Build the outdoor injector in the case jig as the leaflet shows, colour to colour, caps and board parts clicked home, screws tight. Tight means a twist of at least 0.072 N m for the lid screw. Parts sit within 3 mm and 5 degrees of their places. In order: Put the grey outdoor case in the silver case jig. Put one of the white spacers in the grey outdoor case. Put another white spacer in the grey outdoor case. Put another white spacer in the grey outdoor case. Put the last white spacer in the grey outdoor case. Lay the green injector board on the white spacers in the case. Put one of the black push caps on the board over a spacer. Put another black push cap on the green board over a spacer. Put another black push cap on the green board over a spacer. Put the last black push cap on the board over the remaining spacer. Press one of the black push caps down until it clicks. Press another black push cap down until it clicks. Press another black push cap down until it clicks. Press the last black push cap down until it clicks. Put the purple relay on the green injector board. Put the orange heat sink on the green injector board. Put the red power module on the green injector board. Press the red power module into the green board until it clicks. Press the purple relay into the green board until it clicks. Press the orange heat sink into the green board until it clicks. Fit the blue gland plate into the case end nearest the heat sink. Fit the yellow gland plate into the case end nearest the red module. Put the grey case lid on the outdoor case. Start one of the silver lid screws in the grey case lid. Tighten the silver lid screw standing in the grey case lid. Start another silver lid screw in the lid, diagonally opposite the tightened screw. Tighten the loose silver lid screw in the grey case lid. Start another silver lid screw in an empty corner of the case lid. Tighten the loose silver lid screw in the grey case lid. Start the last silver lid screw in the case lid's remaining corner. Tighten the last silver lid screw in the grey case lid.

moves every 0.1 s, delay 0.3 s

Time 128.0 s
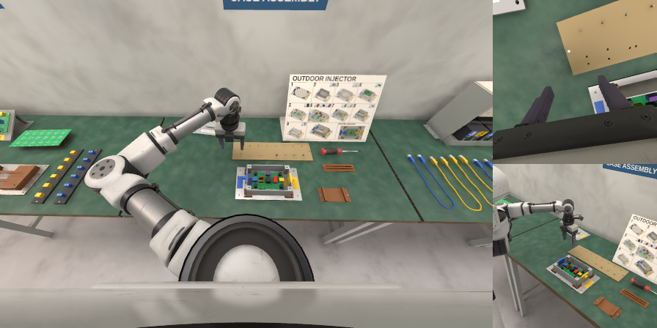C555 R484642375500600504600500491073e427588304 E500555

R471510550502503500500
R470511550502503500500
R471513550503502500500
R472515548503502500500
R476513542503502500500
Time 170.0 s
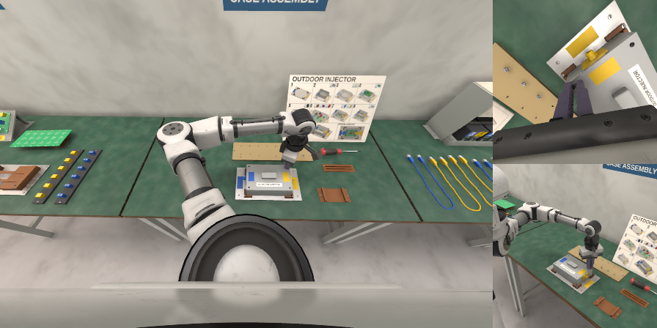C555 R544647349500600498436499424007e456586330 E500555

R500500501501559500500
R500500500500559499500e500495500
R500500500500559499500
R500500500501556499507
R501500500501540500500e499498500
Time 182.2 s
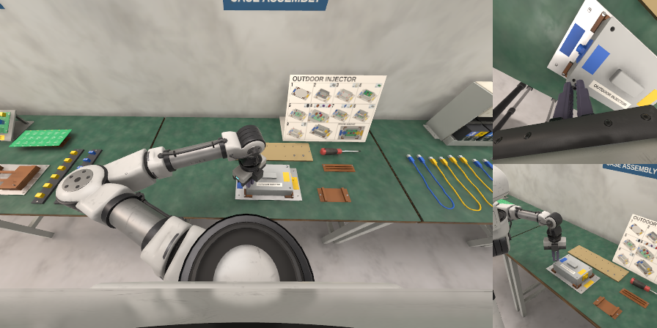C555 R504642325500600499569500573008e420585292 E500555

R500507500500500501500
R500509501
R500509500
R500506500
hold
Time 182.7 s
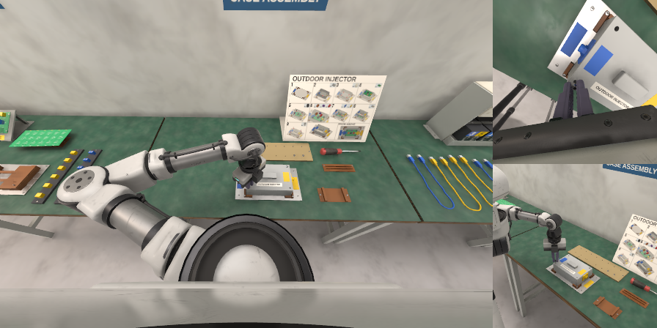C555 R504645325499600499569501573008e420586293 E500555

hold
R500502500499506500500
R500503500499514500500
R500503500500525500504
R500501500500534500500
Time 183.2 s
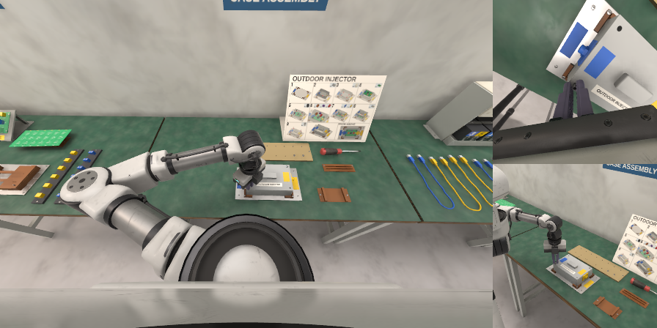C555 R504646325499600498573502569008e420587293 E500555

R500501500500543499500e500491500
R500501500500550499500
R500501500500554500500
R500501500500554500500
R500501500500554500500e500492501
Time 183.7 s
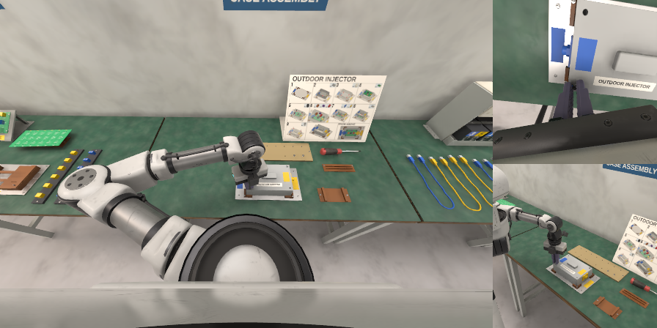C555 R504647325500600499599500514008e420584293 E500555

R500501500500554500500
R500501500500554500500
R500501500499554499500e500492501
R500501500499554499500
R500501500500554500500
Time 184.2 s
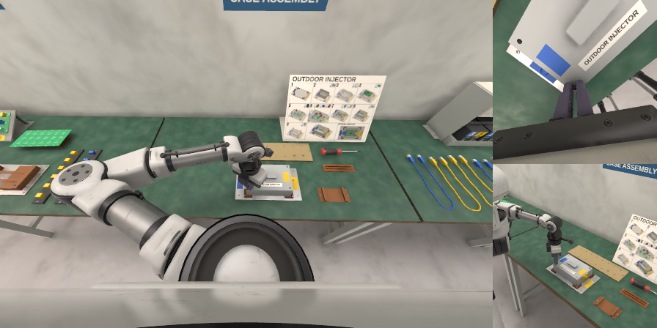C555 R504647325499600499568500427008e420581293 E500555

R500501500500554500500
R500501500500555500500e500494501
R500501500500555499500
R500501500500554499500e501494500
R500501500500554500500
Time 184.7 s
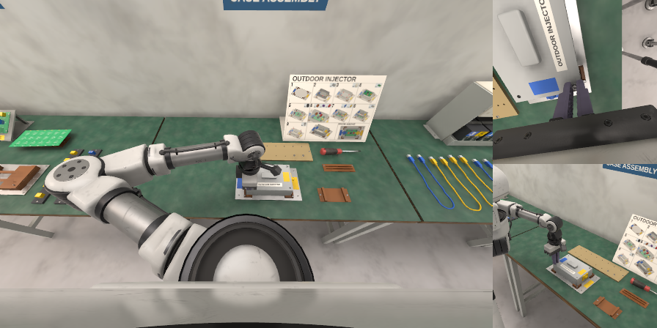C555 R504647325499600499479498402008e421578294 E500555

R500501500500554500500
R500501500500554500500e502494502
R500501500499554499500
R500501500499554499500
R500501500500554499500e501494500
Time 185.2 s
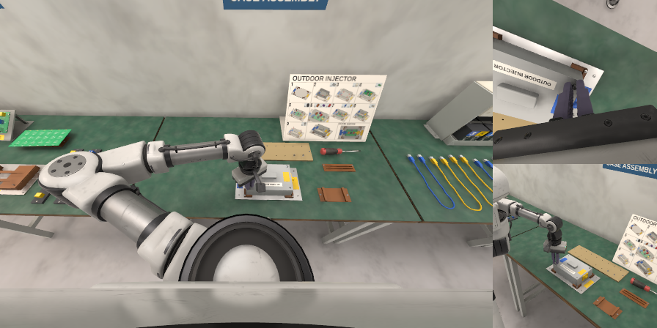C555 R504647325499600499408499461008e421575294 E500555

R500501500500554500500
R500501500500552500510
R500501500500537500506
hold
R500501500500485500500
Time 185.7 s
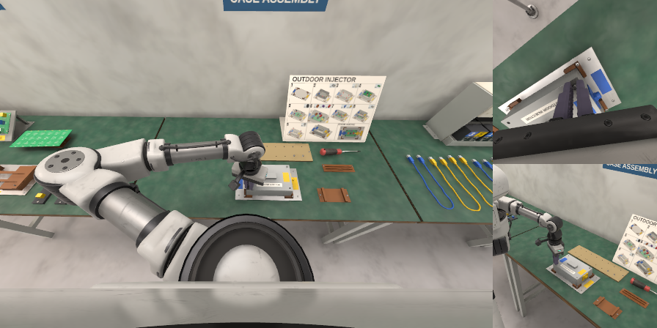C555 R504647325499600499419500558008e421572295 E500555

R500501500500458500500e499503499
R500501501500443500500
R500500501500441500500
R500500500500441500500e500504499
R500500500500441501500
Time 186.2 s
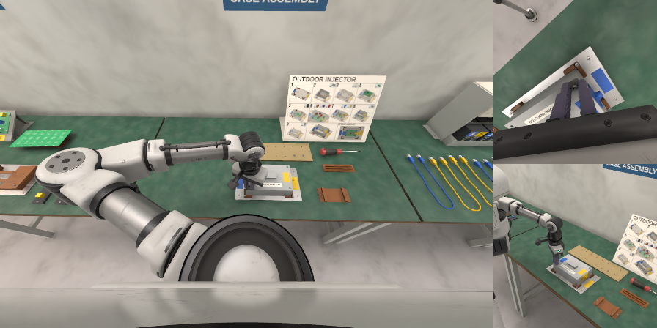C555 R504647326499600498401500511014e421573294 E500555

R500500500500441501500
R500500500500441501500
R500500500500441501500e498504499
R500500500501441501500
R500500500501441501500
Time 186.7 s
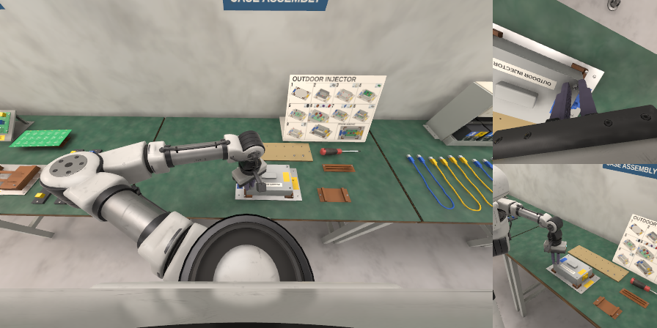C555 R504647326500600498433498426014e421576294 E500555

R500500500500441500500
R500500500500441500500e499506499
R500500500500441500500
R500499500500441501500
R500499500500441501500e501506501
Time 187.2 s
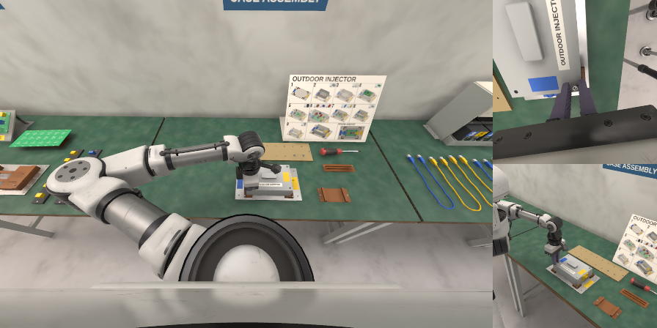C555 R504647326500600499530499405014e420580293 E500555

R500500500500441500500
R500501500500441500500
R500500500500441500500e499507498
R500500500500441501500
R500500500500441501500
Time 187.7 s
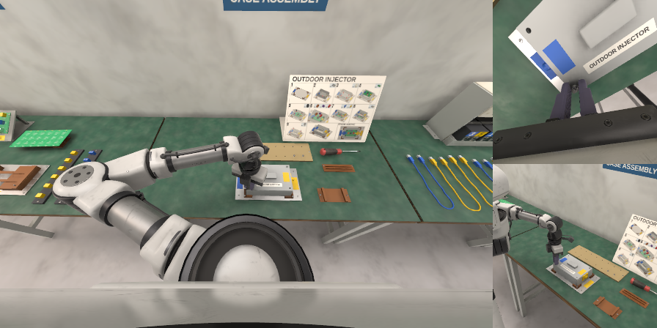C555 R504647326500600499598500479014e420584293 E500555

R500500500500441501500e500508500
R500500500500441500500
R500500500501444500494
R500500500500460500500
hold
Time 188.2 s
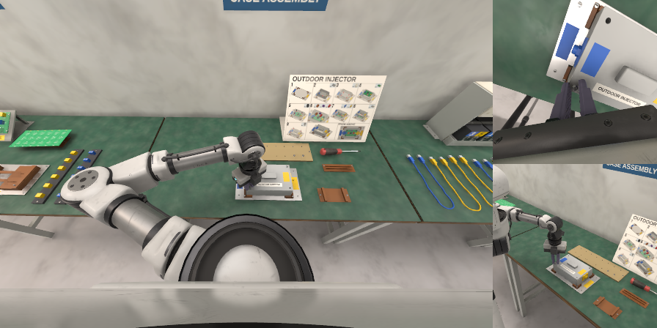C555 R504647326499600498567502574014e420588293 E500555

R500500500500515500500e500494501
R500500500500542500500
R500500500500556500497
R500500500500559500500e499491501
R500500500500559500500
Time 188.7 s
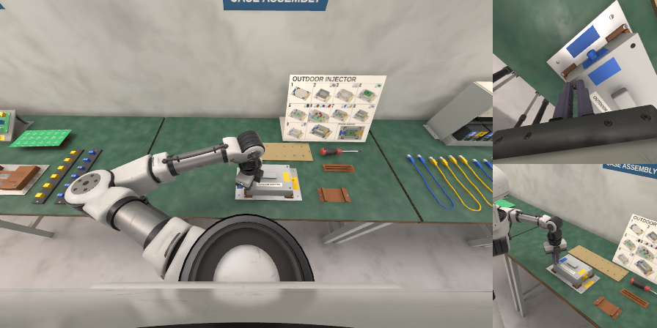C555 R504647326499600499561501579008e420588293 E500555

R500500500500559499500e501489501
R500500500499559499500
R500500500500559500500
R500500500500559500500e499490501
R500500500500559500500
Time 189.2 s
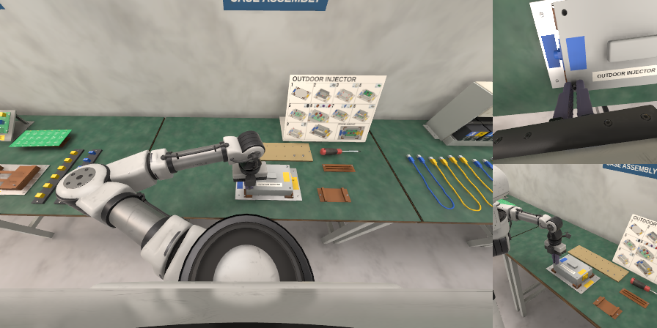C555 R504647326500600499599500487007e420583293 E500555

R500500500500559500500
R500500500500559499500
R500500500499559499500e499493500
R500500500500559500500
R500500500500559500500
